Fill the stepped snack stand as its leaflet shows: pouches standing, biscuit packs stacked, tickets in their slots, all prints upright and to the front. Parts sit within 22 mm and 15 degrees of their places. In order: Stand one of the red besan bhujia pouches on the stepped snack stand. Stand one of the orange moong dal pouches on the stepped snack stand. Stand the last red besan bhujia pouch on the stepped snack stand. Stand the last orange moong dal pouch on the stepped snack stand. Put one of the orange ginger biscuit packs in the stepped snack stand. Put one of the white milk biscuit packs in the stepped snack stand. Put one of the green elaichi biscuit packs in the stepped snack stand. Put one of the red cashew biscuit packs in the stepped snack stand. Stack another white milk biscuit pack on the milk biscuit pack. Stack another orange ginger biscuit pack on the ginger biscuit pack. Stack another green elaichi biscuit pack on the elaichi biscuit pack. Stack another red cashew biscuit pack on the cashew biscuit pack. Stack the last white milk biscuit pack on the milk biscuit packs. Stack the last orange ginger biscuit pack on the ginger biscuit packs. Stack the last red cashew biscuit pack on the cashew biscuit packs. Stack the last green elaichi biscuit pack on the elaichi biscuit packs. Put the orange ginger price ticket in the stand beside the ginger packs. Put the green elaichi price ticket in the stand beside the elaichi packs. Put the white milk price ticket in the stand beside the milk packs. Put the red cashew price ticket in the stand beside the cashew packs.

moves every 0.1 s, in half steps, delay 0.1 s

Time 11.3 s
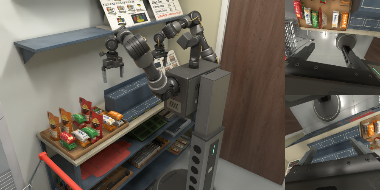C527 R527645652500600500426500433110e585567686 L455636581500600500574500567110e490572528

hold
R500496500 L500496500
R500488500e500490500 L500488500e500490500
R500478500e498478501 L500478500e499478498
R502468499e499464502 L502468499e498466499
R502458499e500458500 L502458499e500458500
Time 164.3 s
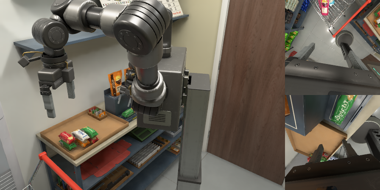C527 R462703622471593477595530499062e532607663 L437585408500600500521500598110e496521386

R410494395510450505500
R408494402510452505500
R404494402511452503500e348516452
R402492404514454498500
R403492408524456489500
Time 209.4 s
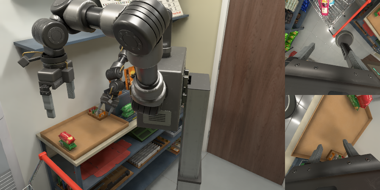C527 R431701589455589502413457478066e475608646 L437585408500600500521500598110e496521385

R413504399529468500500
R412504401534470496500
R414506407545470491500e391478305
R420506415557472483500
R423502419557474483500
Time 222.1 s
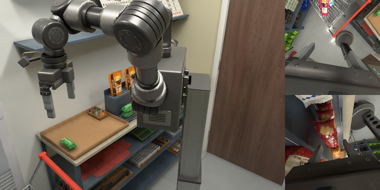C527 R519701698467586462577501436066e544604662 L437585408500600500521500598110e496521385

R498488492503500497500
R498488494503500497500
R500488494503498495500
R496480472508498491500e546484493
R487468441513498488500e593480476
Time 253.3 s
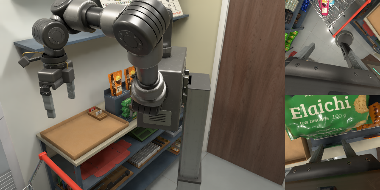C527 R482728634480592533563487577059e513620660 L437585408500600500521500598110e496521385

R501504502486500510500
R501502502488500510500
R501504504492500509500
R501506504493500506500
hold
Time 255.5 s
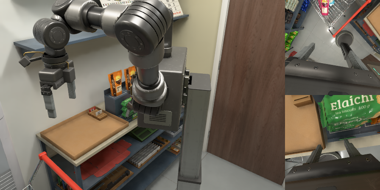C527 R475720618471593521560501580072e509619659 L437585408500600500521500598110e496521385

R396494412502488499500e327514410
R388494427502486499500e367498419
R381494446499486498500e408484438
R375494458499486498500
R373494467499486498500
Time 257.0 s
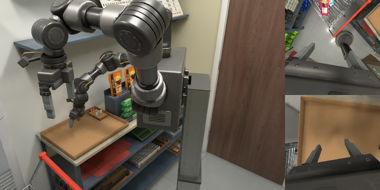C527 R382716582468594510530500595076e445618608 L437585408500600500521500598110e496521385

hold
hold
hold
hold
hold
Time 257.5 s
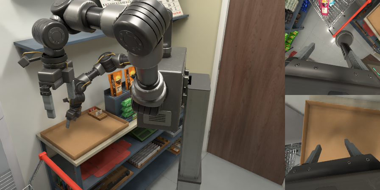C527 R380716582467594510530500596076e445618607 L437585408500600500521500598110e496521385

B500500499
B500500491
R501500502 B500500476
B500500459
R500502506 L498498507 B500500446
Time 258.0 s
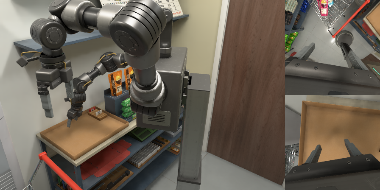C527 R383716586468594511533500595076e448618609 L434585410500600500524500597110e493521386

R502502508 L497498509 B500500438
B500500433
B500500433
B500500440
B500500450
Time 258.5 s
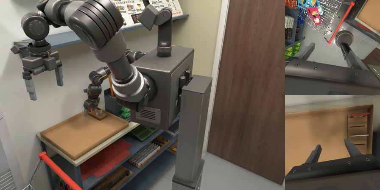C527 R406716619471594518553500585076e475618626 L415585437500600500545500589110e467521399

B500500465
R497500497 L501500496 B499500482
hold
R498498494 L502500493
hold
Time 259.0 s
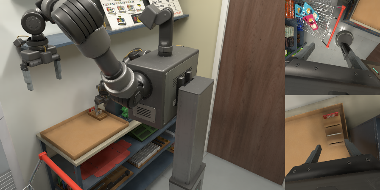C527 R420716633473594521562500578076e490618632 L409585450500600500555500583110e456521407

hold
hold
R499498504
R491488519
R481478535
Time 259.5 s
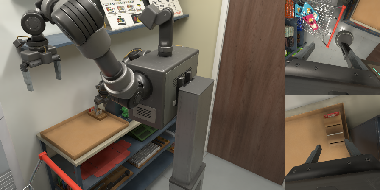C527 R420716632473594521562500578076e489618632 L409585449500600500555500584110e457521406

R477490542500502500500
R479510540
R487516527
R495510512
hold
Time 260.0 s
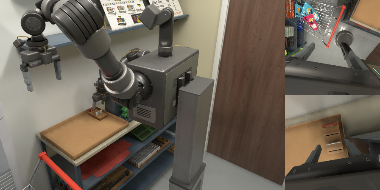C527 R415715641474594521563500578076e487618629 L409585449500600500555500584110e457521406

R502502501
R500500500
hold
hold
hold
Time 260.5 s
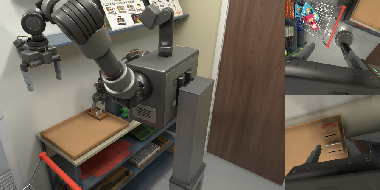C527 R415716641474594522563500578076e487619629 L409585449500600500555500584110e457521406

hold
hold
hold
R502498499
hold
hold
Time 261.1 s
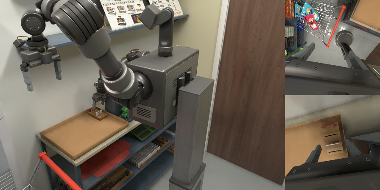C527 R415716641474594522563500578076e487619629 L409585449500600500555500584110e457521407

hold
R502516499
R501532496500502500500
R501544496
R499544496
R499542498
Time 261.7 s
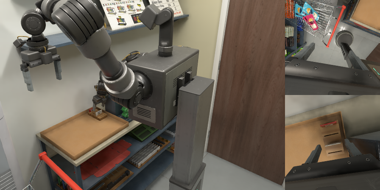C527 R415722641474594522564500577076e486625625 L409585449500600500555500584110e457521406

R500534500
R500520500
hold
hold
R502500499500500500460
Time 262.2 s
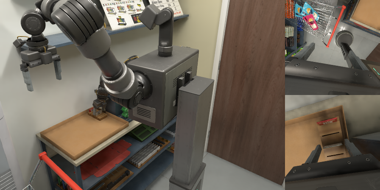C527 R415728640474594522564500577076e485628622 L409585449500600500555500584110e457521406

hold
hold
hold
R500496500
R500482500
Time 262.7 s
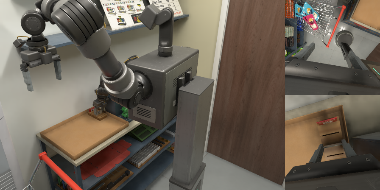C527 R415728640474594522564500577059e485628623 L409585449500600500555500584110e457521406

R500468500
R498458501
R500460500
R501474502
hold
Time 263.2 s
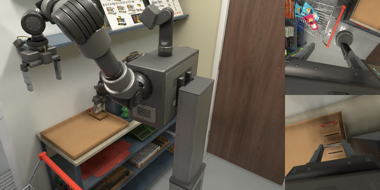C527 R415720641474594522564500577059e486623626 L409585449500600500555500584110e457521407

hold
hold
hold
R513488488
R530472474
R549452460
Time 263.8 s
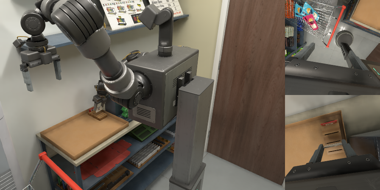C527 R417718639474594522564500577059e487621628 L409585449500600500555500584110e457521406

R566438449501500498500e538448549
R581426442e537442545
R590422446
R598422464501500496500
R605428489
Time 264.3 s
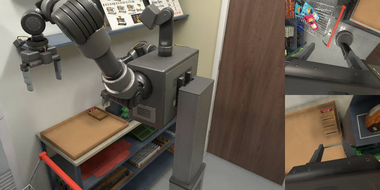C527 R436700626474594523563499577059e497609641 L409585449500600500555500584110e457521407

R610446526503500495500
R611466558
R610486580
R608494589501500498500e628486549
R604498588503500497500e625488535 Le500500500
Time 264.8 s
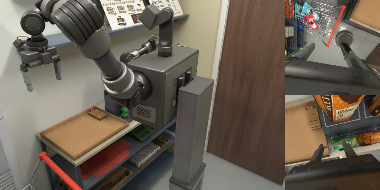C527 R464690637476594525563496577059e520600654 L409585449500600500555500584110e457521406

R601500587
R601498587503500497500
R606502587
R604498588503500497500
R602500589
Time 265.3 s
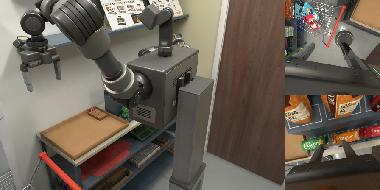C527 R491690660478594527563493577059e555599660 L409585449500600500555500584110e457521406

R602500589504500499500
R602498589504500499500
R599500587
R599504585503500497500
R599518587
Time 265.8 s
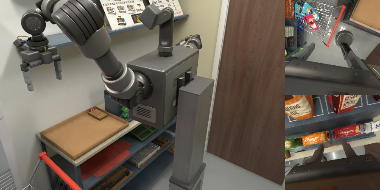C527 R517690684479594529563490577059e585600655 L409585449500600500555500584110e457521406

R596534584
R593552581504500499500
R588562576
R584572573504500499500
R579576570e473516514
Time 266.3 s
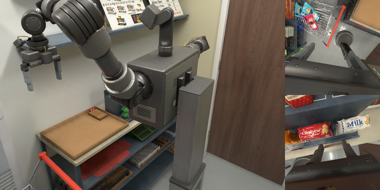C527 R542702705481593530562488577059e596602651 L410585449500600500555500584110e457521406

R568572559
R550560548502500499500
R534552530501500498500
R520544517
R511540509
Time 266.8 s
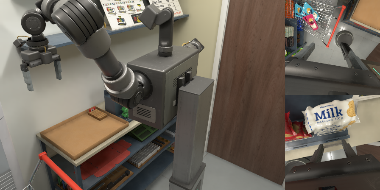C527 R556718718482593531562486577059e587608654 L409585449500600500555500584110e457521406

R506536505
R502524501
R502512501
hold
R500502500
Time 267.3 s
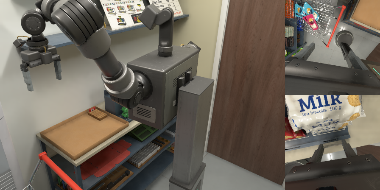C527 R558725719482593532562486577059e582613655 L409585449500600500555500584110e457521406

hold
hold
hold
R490504507500502500500
R481508512501504502500
R482510510
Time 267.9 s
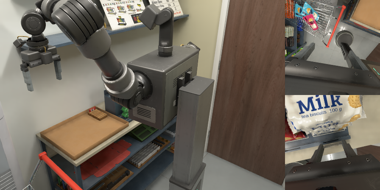C527 R556726720482593532563486576059e581614655 L410585449500600500555500584110e457521407

R493508504
R497504503
R499502502
R497500503
R495500504
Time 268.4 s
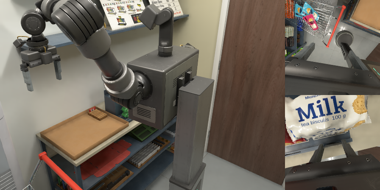C527 R554727721482593532564486576059e578616655 L409585449500600500555500584110e457521406

R496500499
R497502497
R498502494
R498502494
R499502496495500504500
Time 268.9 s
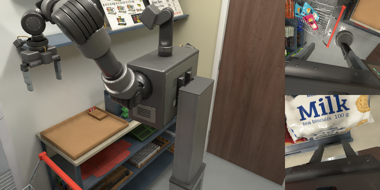C527 R554727720481593532564486576059e578616655 L409585449500600500555500584110e457521407

R499504498490500507500
R501504502488500510500
R501506502488500510500
R501506502492500507500
R503506503495500504500
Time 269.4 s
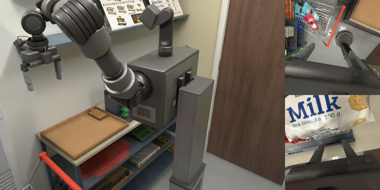C527 R554729720475594524564497577059e577619655 L410585449500600500555500584110e457521406

R502504501497500503500
hold
hold
R501504502
R500508500500500500513
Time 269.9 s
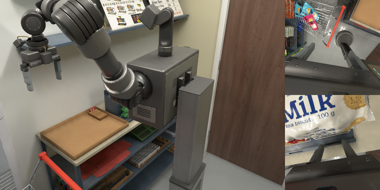C527 R554729721473594522564500577059e575622655 L409585449500600500555500584110e457521406

hold
R500502500
hold
R500496500
R498480501
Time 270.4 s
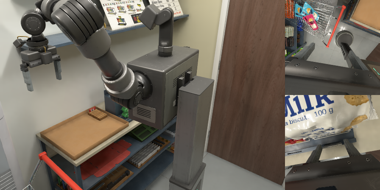C527 R554731721473594522564500577072e575623654 L409585449500600500555500584110e457521406

R498460499
R496440495
R493426490
R485404484501500502500
R474390475501500502504
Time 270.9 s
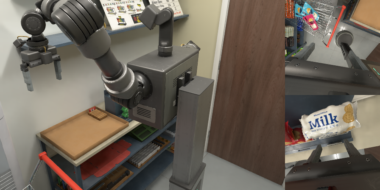C527 R553717720473594523564500577072e581612655 L409585449500600500555500584110e457521407

R453398456501500502500
R432420439501500502500
R412452424501498502500
R401478415501498502500
R398492411501500504500
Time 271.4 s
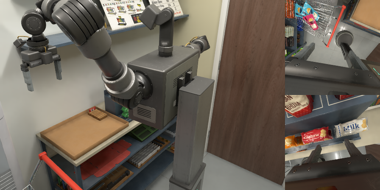C527 R537696705471593524564500577076e596601651 L410585449500600500555500584110e457521407

R398496410501500504500
R400498411501500504500
R400498411501500504500
R400498409503500503500
R400500409e418504527
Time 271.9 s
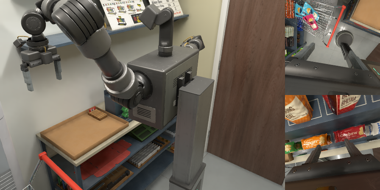C527 R511695682469591526564500577076e588601654 L410585449500600500555500584110e457521407

R398500410501498504500e407500526
R399500413501498504500
R400500409503500503500
R400500409503500503500
R400500409e363508503
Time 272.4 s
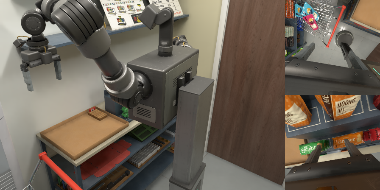C527 R482695656466589529564500577076e556604660 L409585449500600500555500584110e457521406

R402498410501498504500e359502488
R400498411503500503500e352502480
R401498413503500503500e353506461
R395498415503500503500e354504452
R395502423
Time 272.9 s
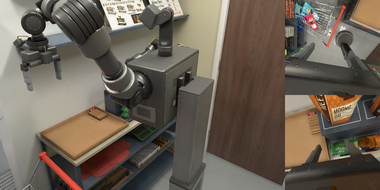C527 R456695633463588530563500577076e519605653 L409585449500600500555500584110e457521406

R387506450502500501500
R380516482503500503500
R384530522
R391544556501498504500
R402550575501498504500e468532470
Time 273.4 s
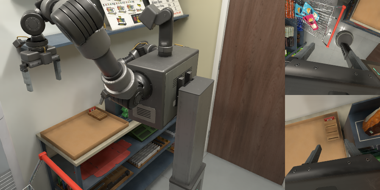C527 R426701631462587532563500577076e498611640 L409585449500600500555500584110e457521406

R406552583504500505500e461538460
R409548579e455542449
R419546572e450548438
R434534559503498503500
R453524545
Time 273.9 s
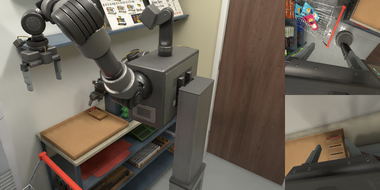C527 R405713648460586533564500577076e487619629 L409585449500600500555500584110e457521406

R477512528
R492506515
hold
R499500504501500502500
hold
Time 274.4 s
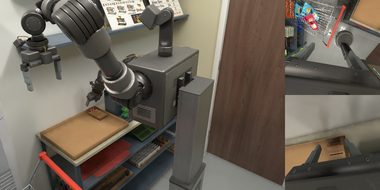C527 R400716652459585533563500578076e482625620 L409585449500600500555500584110e457521407

hold
hold
hold
R501514502
R501532502500502500500
R500544500
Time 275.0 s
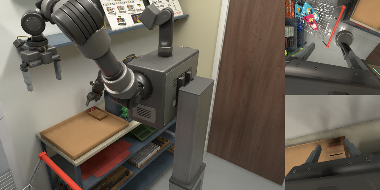C527 R400716653459585533563500578076e482626620 L409585449500600500555500584110e457521407

R498542501
R500536500
R500522500
R500516500502502501500
R500514500
